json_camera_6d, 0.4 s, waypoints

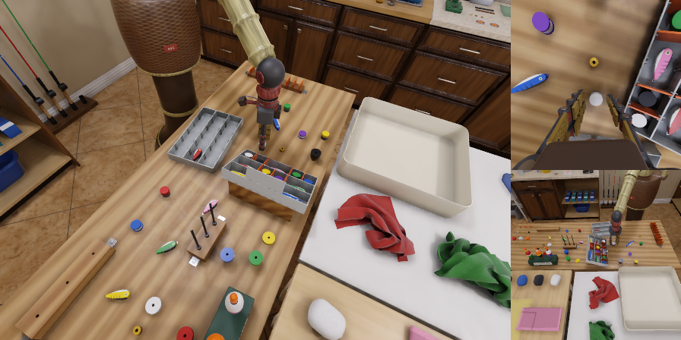R 28 -110 907, -5 59 81, -15 80 -59, 45. Base. Camera 707, 5 -59 -81
{"arm": {"position": [0.028, -0.110, 0.907], "rotation": [0.987, 0.153, -0.049, -0.152, 0.796, -0.586], "gripper": 0.045}, "base": [0.000, 0.000, 0.000]}

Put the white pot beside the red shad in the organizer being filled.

{"arm": {"position": [0.027, -0.106, 0.914], "rotation": [0.987, 0.151, -0.051, -0.152, 0.795, -0.588], "gripper": 0.045}, "base": [0.000, 0.000, 0.000]}
